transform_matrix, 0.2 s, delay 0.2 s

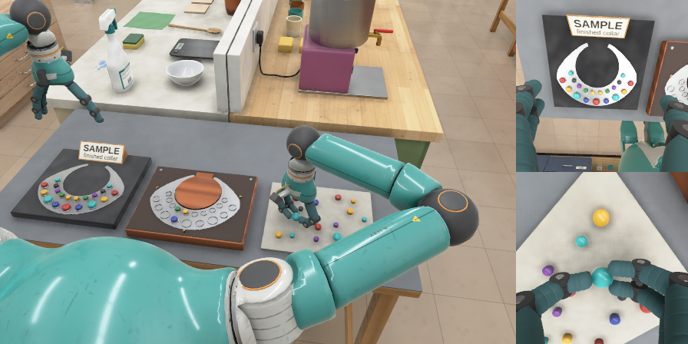R 429 -264 33, 0 0 -100, 63 77 0, 15, tips 0 -18 130, 12 14 131, -12 14 131. L 499 304 231, 0 0 -100, 0 -100 0, 126, tips 0 75 145, 12 -74 147, -12 -74 147. Base. Camera -206 -265 757, 73 11 -67, 15 -99 0
right matrix: -0.775 0.632 0.001 0.429 0.632 0.775 0.001 -0.264 0.000 0.001 -1.000 0.033; gripper: 0.015; thumb: 0.000 -0.018 0.130; index: 0.012 0.014 0.131; middle: -0.012 0.014 0.131
left matrix: 1.000 0.000 0.000 0.499 0.000 -1.000 0.000 0.304 0.000 0.000 -1.000 0.231; gripper: 0.126; thumb: 0.000 0.075 0.145; index: 0.012 -0.074 0.147; middle: -0.012 -0.074 0.147
base: 0.000 0.000 0.000

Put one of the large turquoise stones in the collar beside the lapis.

right matrix: -0.709 0.705 0.003 0.417 0.705 0.709 0.001 -0.165 -0.002 0.003 -1.000 0.067; gripper: 0.012; thumb: 0.000 -0.016 0.129; index: 0.012 0.013 0.131; middle: -0.012 0.013 0.131
left matrix: 1.000 0.000 -0.001 0.500 0.000 -1.000 0.000 0.304 -0.001 0.000 -1.000 0.231
